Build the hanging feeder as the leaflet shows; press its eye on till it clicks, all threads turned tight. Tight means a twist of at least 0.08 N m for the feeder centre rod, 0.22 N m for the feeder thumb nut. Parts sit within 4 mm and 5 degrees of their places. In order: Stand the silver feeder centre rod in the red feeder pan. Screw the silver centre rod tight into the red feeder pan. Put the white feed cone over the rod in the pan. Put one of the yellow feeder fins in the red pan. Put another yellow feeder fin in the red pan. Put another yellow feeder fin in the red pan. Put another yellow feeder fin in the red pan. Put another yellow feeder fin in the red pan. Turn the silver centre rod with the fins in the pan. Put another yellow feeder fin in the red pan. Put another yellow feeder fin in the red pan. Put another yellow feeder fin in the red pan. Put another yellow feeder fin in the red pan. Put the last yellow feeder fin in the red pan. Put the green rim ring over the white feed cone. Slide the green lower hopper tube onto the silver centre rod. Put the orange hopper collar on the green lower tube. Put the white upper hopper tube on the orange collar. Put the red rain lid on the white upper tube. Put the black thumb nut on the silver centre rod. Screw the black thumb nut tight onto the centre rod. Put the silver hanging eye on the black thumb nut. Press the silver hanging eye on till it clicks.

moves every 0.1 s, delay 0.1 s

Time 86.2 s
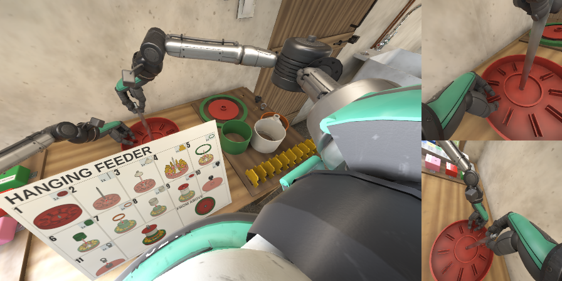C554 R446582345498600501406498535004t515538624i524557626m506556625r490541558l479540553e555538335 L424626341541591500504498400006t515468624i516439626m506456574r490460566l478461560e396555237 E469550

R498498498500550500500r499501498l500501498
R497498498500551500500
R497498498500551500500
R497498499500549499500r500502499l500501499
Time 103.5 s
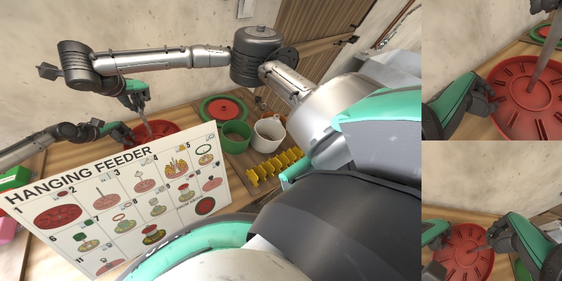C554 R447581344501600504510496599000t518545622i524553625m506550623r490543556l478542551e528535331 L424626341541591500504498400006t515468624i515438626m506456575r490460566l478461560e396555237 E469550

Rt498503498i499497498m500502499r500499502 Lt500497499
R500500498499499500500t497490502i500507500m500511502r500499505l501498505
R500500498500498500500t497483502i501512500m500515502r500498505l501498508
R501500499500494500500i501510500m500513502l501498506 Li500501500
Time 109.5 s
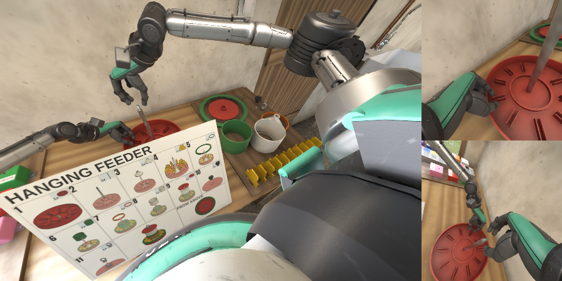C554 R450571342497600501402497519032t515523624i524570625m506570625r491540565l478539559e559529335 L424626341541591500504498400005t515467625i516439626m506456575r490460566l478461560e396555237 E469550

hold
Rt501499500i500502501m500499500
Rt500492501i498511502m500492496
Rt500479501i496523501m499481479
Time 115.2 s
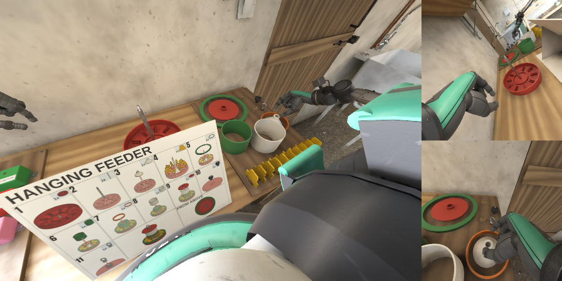C554 R585607377450586494488500599026t515518624i515575625m506543574r490540566l479539560e623539277 L386573316524595522430533437005t515467625i516439626m506456575r490460566l478461560e386543216 E469550

hold
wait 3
R500507497
R500515496500501501500
R500518497
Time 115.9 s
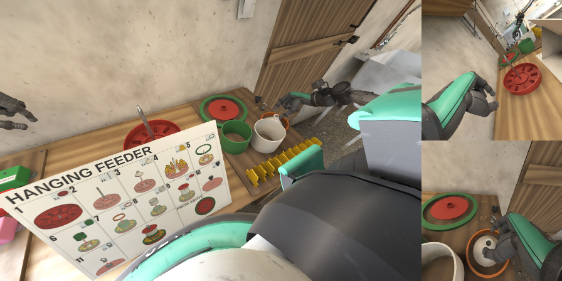C554 R585610376449586494488500599026t515518624i515575625m506543574r490540566l479539560e623540277 L386573316524595522430533437005t515467625i516439626m506456575r490460566l478461560e386543216 E469550

R500516499
R500509500
hold
R500500500
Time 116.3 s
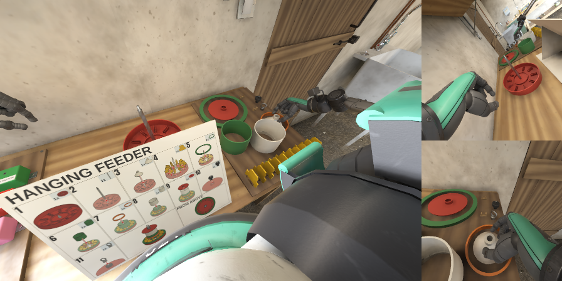C554 R585615376449586494489500599026t515518624i515575625m506543574r490540566l479539560e623541278 L386573316524595522430533437005t515467625i516439626m506456575r490460566l478461560e386543216 E469550

hold
Rt500503500i500497500
R500500500500499500500t500505500i500495500
R500500500500498500500t500505500i500495500
Rt500504500i500495500
R500499499500499500500t500504500i500495500
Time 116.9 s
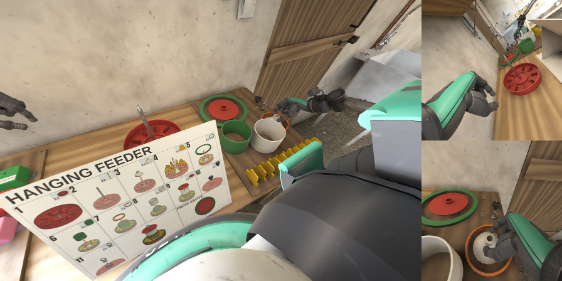C554 R585615376449586494487499599019t515523624i515571626m506543574r490540566l479539560e623542278 L386573316524595522430533437005t515467625i516439626m506456575r490460566l478461560e386543216 E469550

R500499500500498500500t500504500i500495500
Rt500504500i500494500
R500500500500499500500t500504500i500494500
R500498500500498500500t500502499i500496499
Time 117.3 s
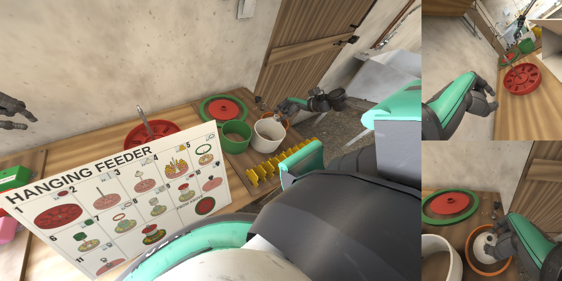C554 R585615376449586493485499599013t515526624i515566626m506543574r490540566l479539560e623542279 L386573316524595522430533437005t515467625i516439626m506456575r490460566l478461560e386543216 E469550

R500488500t501509498i501491497m500500498r500500498l500500498
R499476500500498500500t501516496i502485495m500500497r500500497
R493467501500492500500t502518495i503484495m500500497l501500497
R485462504500484500500t502518495i503484495m500500497r500500497
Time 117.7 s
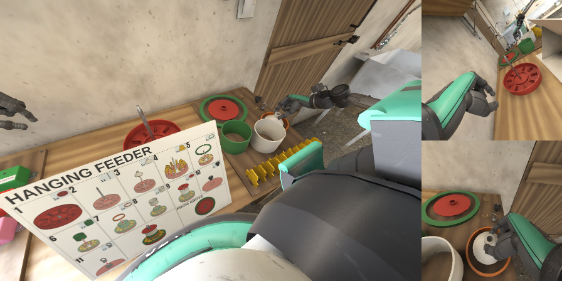C554 R585608375450586491481499598011t515527624i515564625m506544572r490540564l478539558e623540278 L386573316524595522430533437005t515467625i516439626m506456575r490460566l478461560e386543216 E469550

R470466508500476500500i502483495m500500497r500500497l501501498
R456474510500470500500m500500497l501501498
R448482509500469500500m500500497r500500497l500500498
R445487508500471500500m500500497l500500498
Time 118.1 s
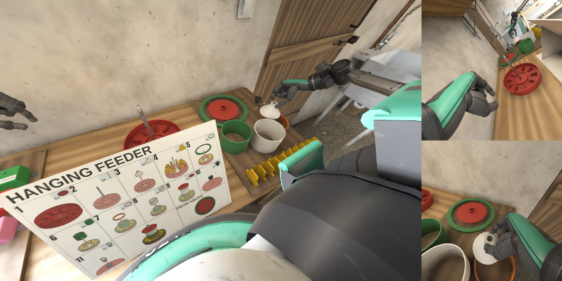C554 R570594378457586473445499584011t515528624i515564626m506544568r490540561l479540555e618538294 L386573316524595522430533437005t515467625i516439626m506456575r490460566l478461560e386543216 E469550

R443490506500473500500
R443490503500475500500m500500497r500501497l500501498
R445488500500478500500
R446484498500481500500e472488532
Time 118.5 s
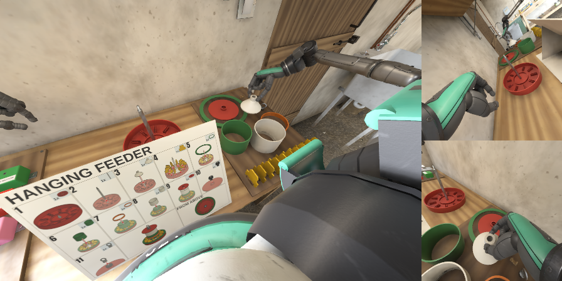C554 R546590379471586459417499556011t515528624i515564626m506544565r490540558l478541553e606534312 L386573316524595522430533437005t515467625i516439626m506456575r490460566l478461560e386543216 E469550

R447480495500485500500t501518495m500501498r500501499l500501498e474487526
R449476492500489500500
R452474487500492500500
R454472485500494501500i503483494r500502499
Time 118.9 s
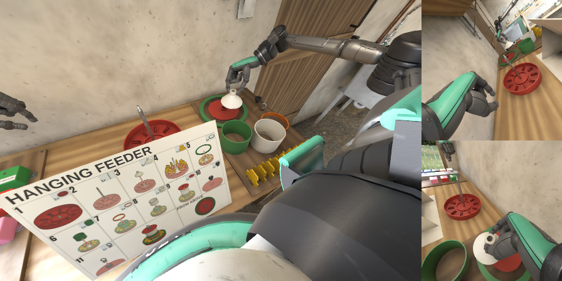C554 R524581376481586453407499537012t515528624i515564626m506545563r490542556l478542551e596529321 L386574316524595522430533437005t515467625i516439626m506456575r490460566l478461560e386543216 E469550

R454473483500496501500
R454475482500498500500e486489508
R453477480500499500500e485486508
R453479478500499501500e484487508
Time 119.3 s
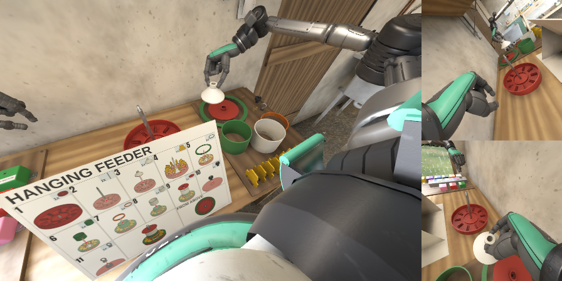C554 R504569369484587453405500531012t514528624i515564625m506545562r490543556l478542550e589524324 L386573316524595522430533437005t515467625i516439626m506456575r490460566l478461560e386543216 E469550

R452482477
R452484477
R451486477500500500500
R451489477500499500500e472486509
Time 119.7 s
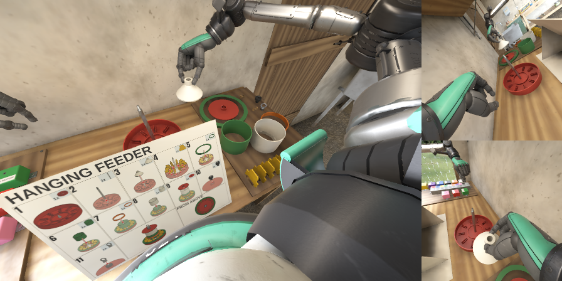C554 R483562358484587452405499530012t514528624i515564625m506545562r490543556l478542550e580519328 L386573315524595522430533437005t515467625i516439626m506456575r490460566l478461560e386543216 E469550

R451490476e470485508
R451491476e469488507
R454495477e468490506
R459498480e470491504
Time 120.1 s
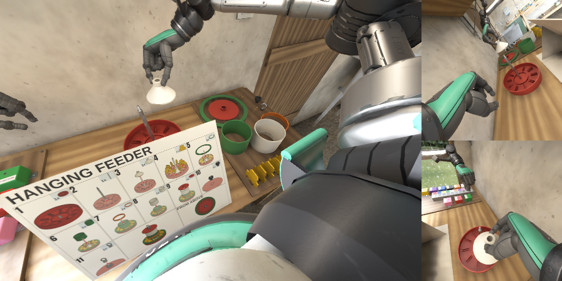C554 R461558348485587452404500529012t514528624i515564625m506545562r490543556l478542550e566514331 L386574316524595522430533437005t515467625i516439626m506456575r490460566l478461560e386543216 E469550

R469500485
R480503490
R490503495
hold
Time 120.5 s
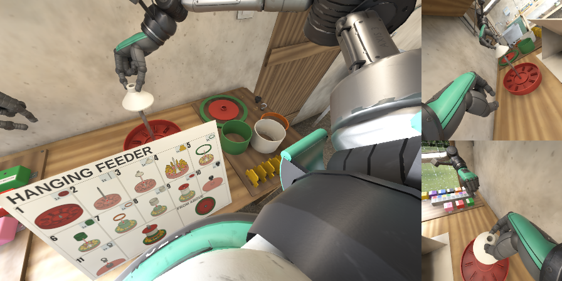C554 R449559342485587452404500530012t514528624i515564625m506545562r490543556l478542550e559513332 L386574316524595522430533437005t515467625i516439626m506456575r490460566l478461560e386543216 E469550

hold
hold
hold
hold
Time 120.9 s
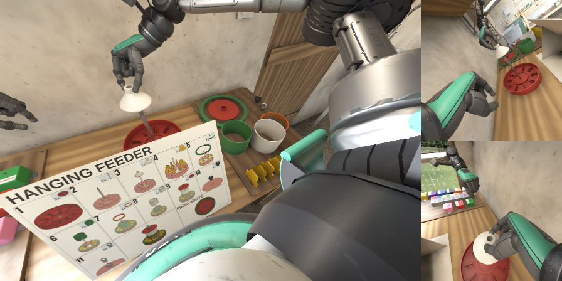C554 R449559342485587452405500530012t514528624i515564625m506545562r490543556l478542550e559513332 L386574316524595522430533437005t515467625i516439626m506456575r490460566l478461560e386543216 E469550

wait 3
R500508499500500499500
R500518499
R500527499
R500532500
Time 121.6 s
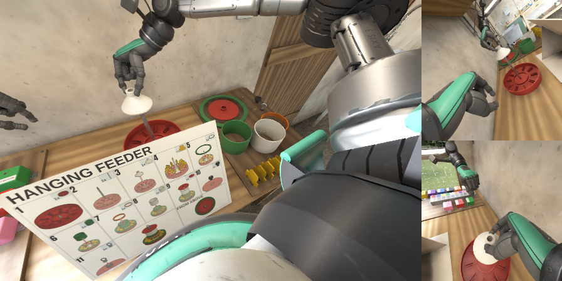C554 R449564342486587452405501530012t514528624i515564625m506545562r490543556l478542550e558516333 L386574316524595522430533437005t515467625i516439626m506456575r490460566l478461560e386543216 E469550

R500536500e497512503
R500539500e496513503
R500541500e496517503
R501542499e496519503
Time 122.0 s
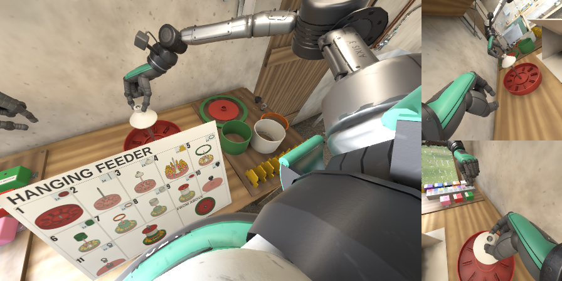C554 R448581342486587452405501530012t514528624i515564625m506545562r490543556l478542550e556523335 L386574316524595522430533437005t515467625i516439626m506456575r490460566l478461560e386543216 E469550

R501541500e494520503
R500540500
R500538499t503518495
R500534499
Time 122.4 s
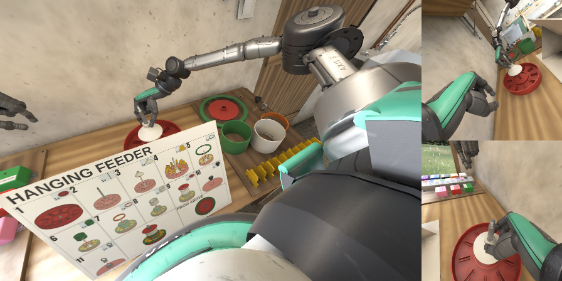C554 R449599342486587452405501530012t514528624i515564625m506545562r490543556l478542550e554532335 L386574316524595522430533437005t515467625i516439626m506456575r490460566l478461560e386543216 E469550

R501531499
R501527499
R501521499e494509500
R500514499e495505500
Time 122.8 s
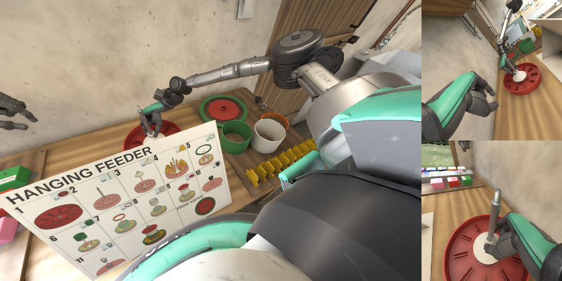C554 R449612342486587452405501530011t515528624i515564625m506545562r490543556l478542550e552539335 L386574316524595522430533437005t515467625i516439626m506456575r490460566l478461560e386543216 E469550

R500507499
hold
hold
R501500499500499499500t501509498i501491498
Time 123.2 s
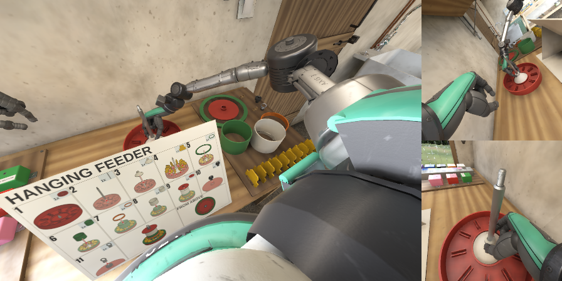C554 R449615342486587453405500530011t515528624i515564625m506545562r490543556l478542550e551539335 L386573316524595522430533437005t515467625i516439626m506456575r490460566l478461560e386543216 E469550

R500500499500498499500t500499500i500499500
R500500500500498500500i500501500
R501498501t500498500i500501500
R502489506500499500500t500498500i500502500
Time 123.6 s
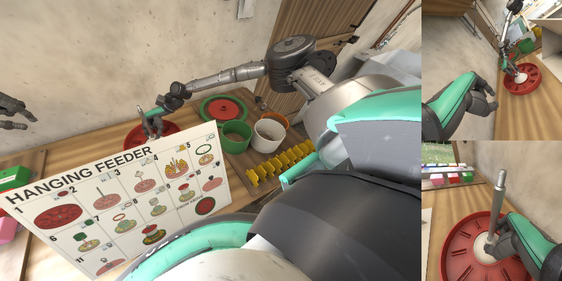C554 R449615342487587452404501528014t515526624i515566626m506545562r490543556l478542550e551540335 L386573316524595522430533437005t515467625i516439626m506456575r490460566l478461560e386543216 E469550

R503479511t500497500i500502500
R504476513t500492500i500508500m500499504r500498504l500499503
R504478512t500492500i500509500m500499506
R502487507m500500507r500498507l501498506
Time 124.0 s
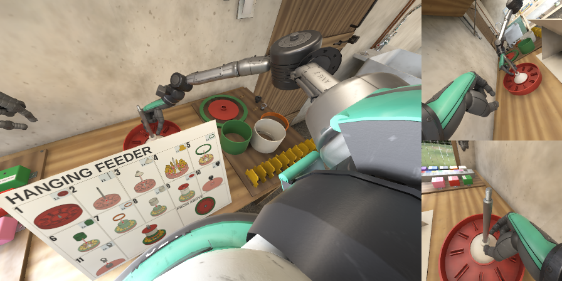C554 R450607346487587452404501527022t515521624i515572626m506544565r490542558l478541552e553536336 L386573316524595522430533437005t515467625i516439626m506456575r490460566l478461560e386543216 E469550

Rm500500506l501499503
R500499500m500500505l501498503
Rm500500504r500500502l501499503
Rr500500502l500500501
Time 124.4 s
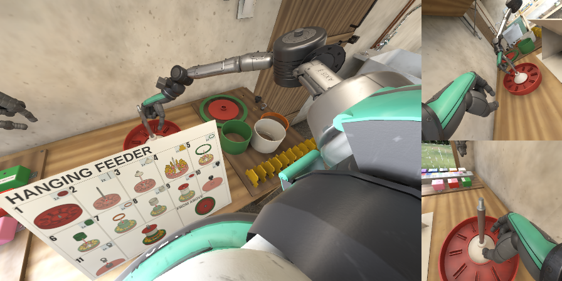C554 R450604348488587452404501527028t515517624i515577626m506544572r490541563l479539557e553536336 L386573316524595522430533437005t515467625i516439626m506456575r490460566l478461560e386543216 E469550

Rt500497500i501505500m500500505
Rt500488501i503514501m499505523l500501500
Rt500478500i505523500m498528544l500500501
Rt500476499i507522499m497553544r500500501
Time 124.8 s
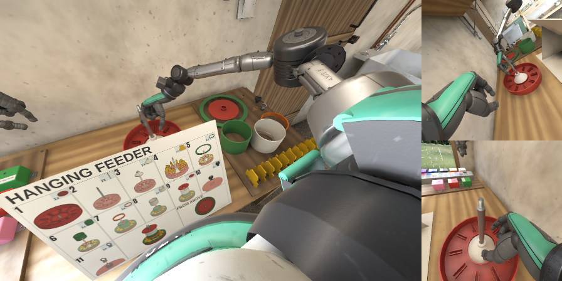C554 R450604348487587452404501527050t515505625i518592627m505549600r490541565l479540558e553536336 L386573316524595522430533437005t515467625i516439626m506456575r490460566l478461560e386543216 E469550

Rt501482498i506514498m500550526l500500501
Ri504506498m503536506l500500501
Rt500497499m503517500
hold
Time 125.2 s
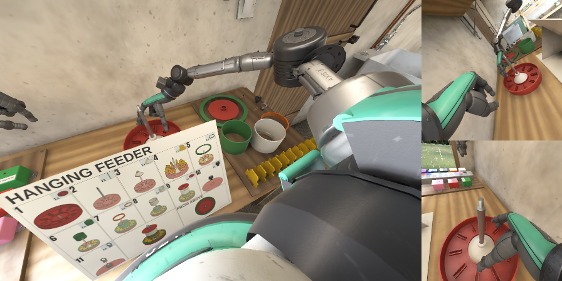C554 R450604348487587452404501527096t515488623i524605624m506604625r490541566l478539559e553536336 L386573316524595522430533437005t515467625i516439626m506456575r490460566l478461560e386543216 E469550

R502498501t500503501i500494501m500496500
R512493508501499500500t500509502i500488502m500488500
R524487515502497500500t500514501i500485501m500488500e517492499
R537486518503496500500t500513500i500488500m500488500e525491498
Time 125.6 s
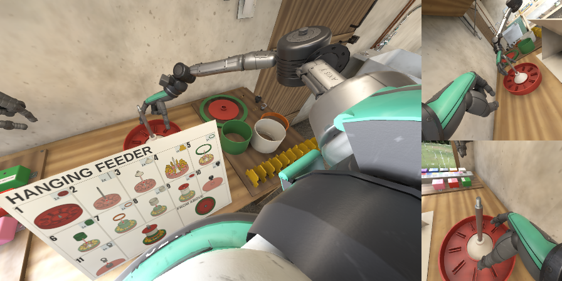C554 R456601351488588453403500525083t515497625i524594626m506596625r490541566l478539559e557534335 L386573316524595522430533437005t515467625i516439626m506456575r490460566l478461560e386543216 E469550

R546488517503496500500t500510500i500490500m500488500e532493496
R551492510503495500500t500510500i500489500m500488500
R552495501504494500500t500513500i500488500m500488500
R551498491505492500500t500511500i500489500m500488500
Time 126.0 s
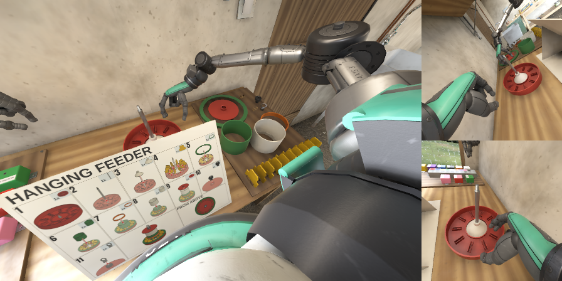C554 R477598356491590458402499518054t515511625i524580626m506581626r490541566l478539559e573533332 L386574316524595522430533437005t515467625i516439626m506456575r490460566l478461560e386543216 E469550

R549501482506491500500t500510500i500488500m500488500
R547502474506490500500t500510500i500487500m500488500
R545501469507489500500t500510500i500494500e542500475
R543500466507489501500t500511500i500494500m500494500e540500472
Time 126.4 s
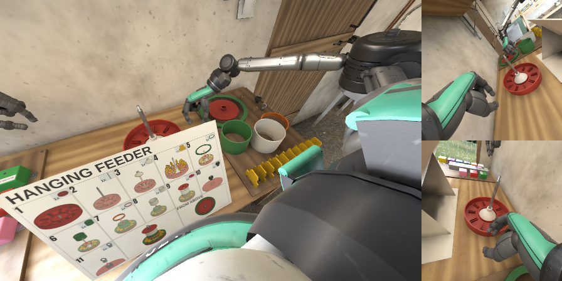C554 R498599346496594466400497504027t515523625i524565626m506566626r490541566l478539559e593533323 L386574316524595522430533437005t515467625i516439626m506456575r490460566l478461560e386543216 E469550

R541500464506489501500t500501499i500497499m500498499
R540500463506489501500t500506498i499493498m500494498r500500499l501500499
R540497463507489502500t500503500i500499500m500498500r500499500l501500501
R540495462506489502500t500506499i500498500m500498500r500500499l501500500
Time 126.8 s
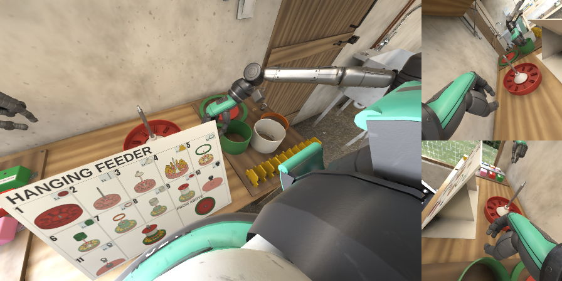C554 R516599331497597476401494487015t515530624i523560625m506561624r490540566l479539559e610535307 L386574316524595522430533437005t515467625i516439626m506456575r490460566l478461560e386543216 E469550

R540494461506489502500t501510498i499496499m500497499r500500497l500500498
R539494462506489503500t500499500i500501500m500501500r500500501l500500501e526512443
R539495462506488503500t500497502m500502501l500500501e522514438
R539499462506487504500t499495502
